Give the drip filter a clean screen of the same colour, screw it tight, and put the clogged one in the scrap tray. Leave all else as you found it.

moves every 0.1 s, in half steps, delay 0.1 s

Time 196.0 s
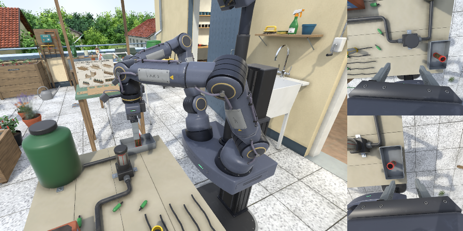C527 R452596455500600500458500591054e512521503 L463591391500600500474500597080e534531360

hold
hold
hold
hold
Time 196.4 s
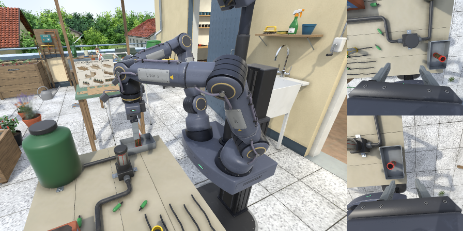C527 R452596455500600500458500591054e512521503 L463591391500600500474500597080e534531360

hold
hold
hold
hold
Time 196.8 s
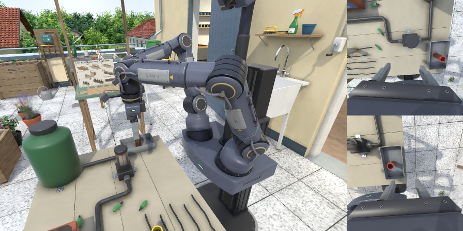C527 R452596455500600500458500591054e512521503 L463591391500600500474500597080e534531360

done
